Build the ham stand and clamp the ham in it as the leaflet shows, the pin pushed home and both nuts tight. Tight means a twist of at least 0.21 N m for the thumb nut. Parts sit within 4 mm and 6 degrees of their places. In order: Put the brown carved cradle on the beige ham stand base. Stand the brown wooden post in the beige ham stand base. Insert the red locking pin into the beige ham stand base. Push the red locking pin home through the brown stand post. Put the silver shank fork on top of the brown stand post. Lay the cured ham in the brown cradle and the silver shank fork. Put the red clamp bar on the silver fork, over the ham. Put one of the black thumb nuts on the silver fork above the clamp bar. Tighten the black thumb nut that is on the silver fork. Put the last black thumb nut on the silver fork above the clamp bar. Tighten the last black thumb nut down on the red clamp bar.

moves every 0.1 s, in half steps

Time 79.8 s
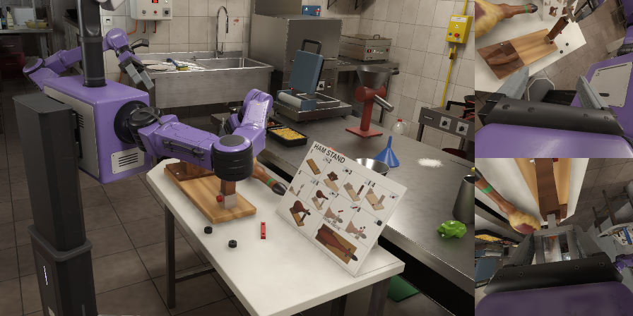C522 R502622586465572560414500449076e504593472 L420591638557568454475461411094e313588659

R500498500
R500492502494500500500
R500484502492502498500
R500482504488502495500
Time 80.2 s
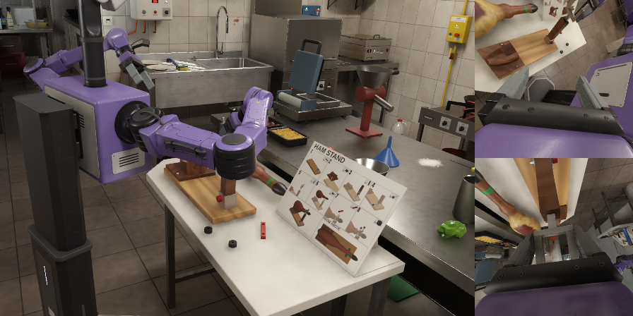C522 R502621586465574557414498450076e505592473 L421591638557568454476460411094e313588659

R500486504488502495500
R498490504490500495500
hold
hold
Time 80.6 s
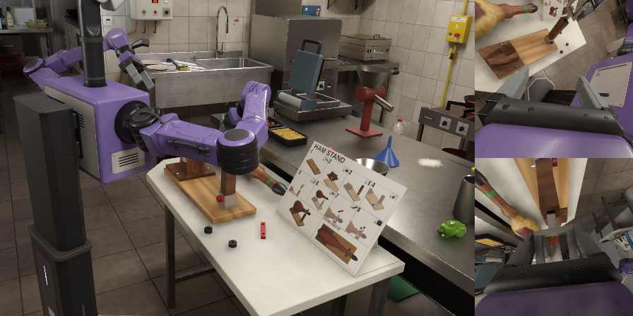C522 R502619587467578553413498450076e507590475 L421591638557568454476460411094e313588659

R500498500
hold
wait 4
R500500498504500502500
R498502498508500504500
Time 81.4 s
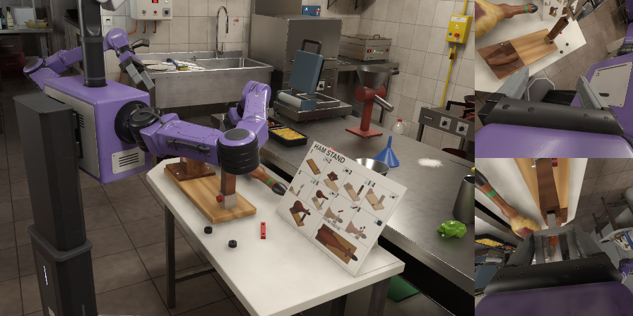C522 R502619587467578553414498450076e507590475 L421591638557568454476460411094e313588659

R498504498512500507500
R498508498514500507500
R498510498
R498514498
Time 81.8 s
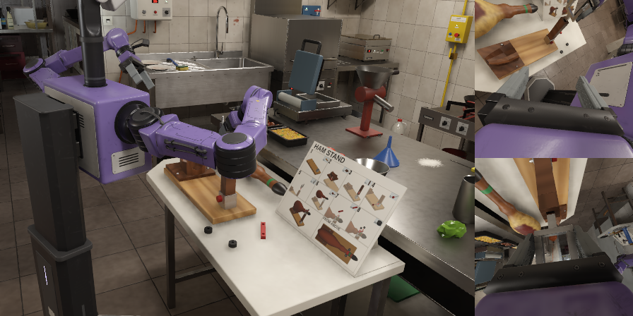C522 R502621586465573558414498450076e505592473 L421591638557568454476460411094e313588659

R498514498
hold
R500508500
hold
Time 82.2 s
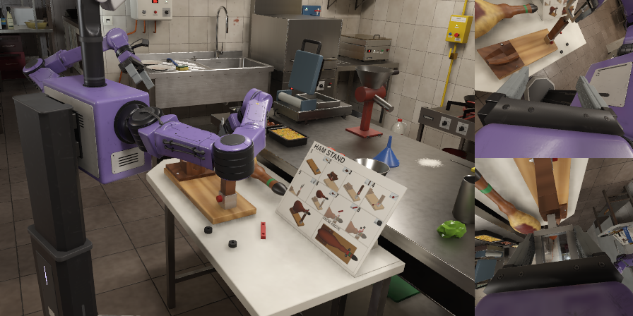C522 R502622586465572559414499450076e504592472 L420591638557568454475461411094e313588659

hold
R500504500
R500500500
R500492502496500500500
R500486502492500498500
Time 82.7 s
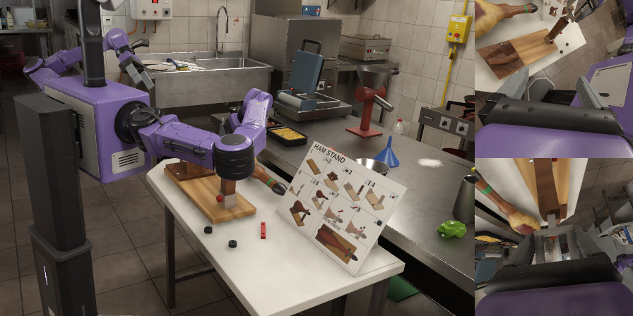C522 R502622586465573558414498450076e505592472 L421591638557568454476460411094e313588659

R502482502488500495500
R500484502486500493500
hold
R500494500
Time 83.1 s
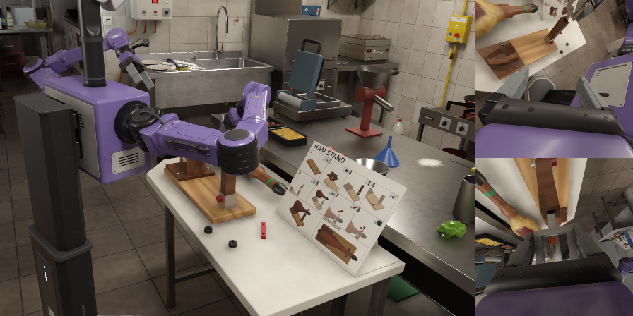C522 R502620587467578553414498450076e507590475 L421591638557568454476460411094e313588659

hold
hold
hold
hold
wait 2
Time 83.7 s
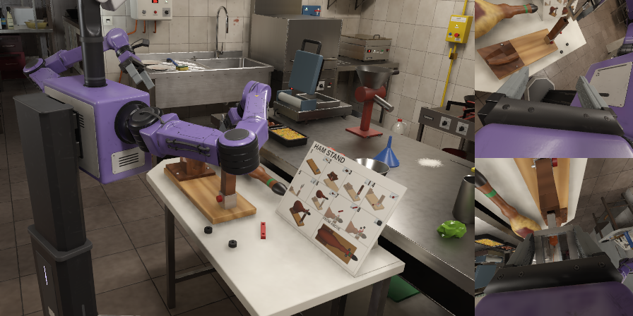C522 R502619586467578553414498450076e507590475 L421591638557568454476460411094e313588659

hold
R500500500504500502500
R500502498508500502500
R500504498512500505500
R500508496514500505500
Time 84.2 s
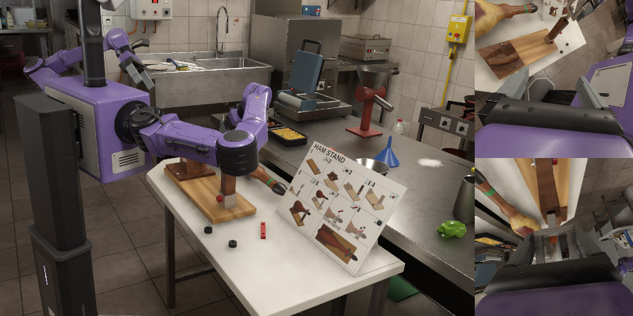C522 R502620586466576556414498450076e506591474 L421591638557568454476460411094e313588659

R500512498
R500514498
R498512500
R498510500
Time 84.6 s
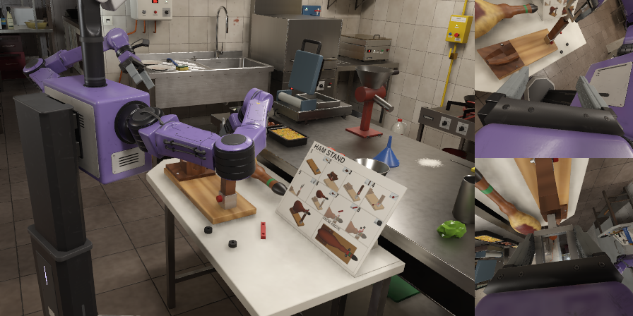C522 R502622586465573559414499450076e505592472 L421591638557568454476461411094e313588659

hold
hold
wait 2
R500504500
R500500500
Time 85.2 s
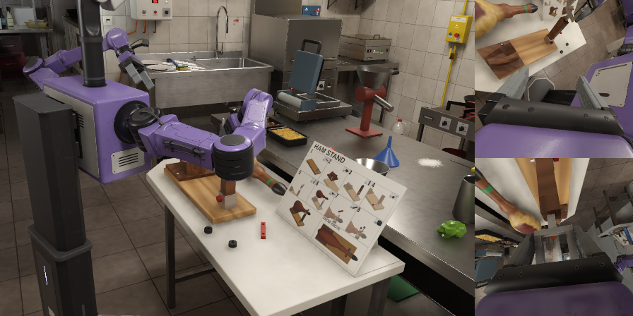C522 R502622586465573559414500450076e504592472 L420591638557568454475461411094e313588659

R500492502494500500500
R498486502492500500500
R498482502488500497500
R498484502488500495500
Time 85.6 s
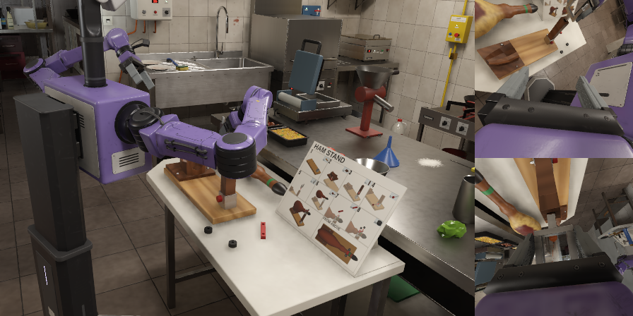C522 R502621586465575556414498450076e506591474 L421591638557568454476460411094e313588659

R500490502490500495500
hold
hold
hold
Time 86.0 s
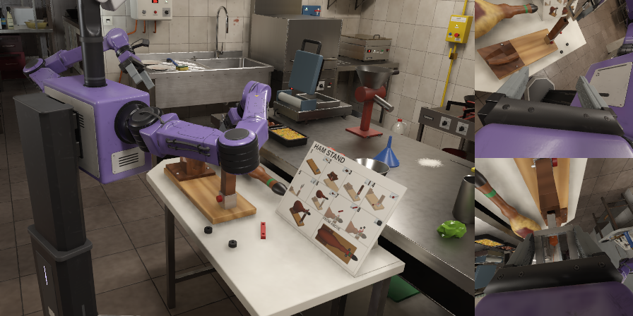C522 R502620587467578553413497450076e507590476 L421591638557568454476460411094e313588659

hold
hold
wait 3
R498498498504500502500
R496500496508500502500
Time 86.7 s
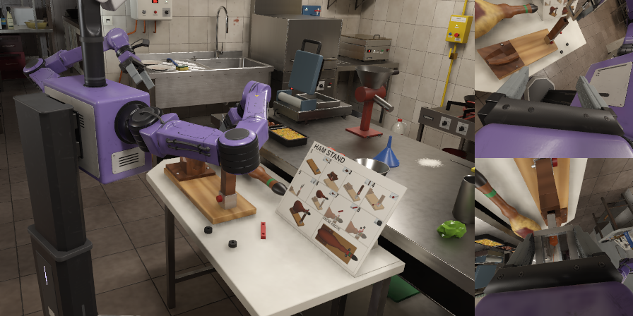C522 R502620587467578553414498450076e507590475 L421591638557568454476460411094e313588659

R494504494512500505500
R494506494514500505500
R496510494
R498514496
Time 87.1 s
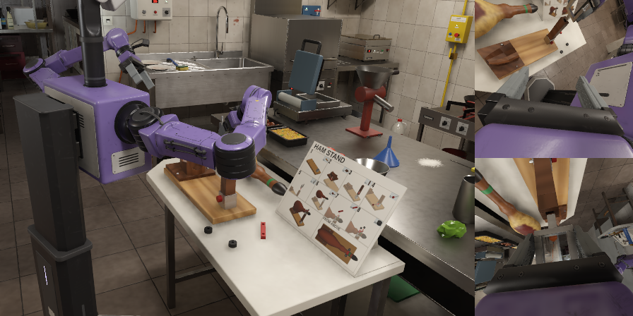C522 R501621586465574558414499450076e505592472 L421591638557568454476460411094e313588659

R500514498502498502500
R500510500
R500508500
R500508500500500500500
